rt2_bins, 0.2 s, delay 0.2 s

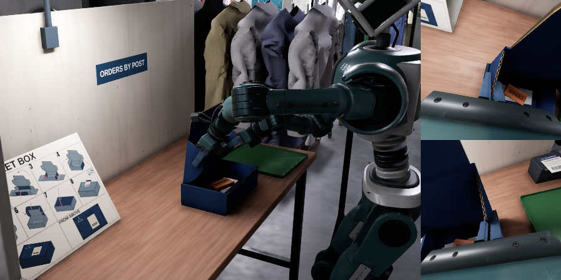R 496 -104 148, 79 -19 -58, -24 -97 -1, 2. L 542 121 161, 54 -9 -84, -15 -99 1, 2. Base. Camera 69 1440 738, 29 -90 -34, -95 -31 1

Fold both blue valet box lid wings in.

0 122 128 120 122 101 131 255 121 130 121 123 99 127 255 128 128 128
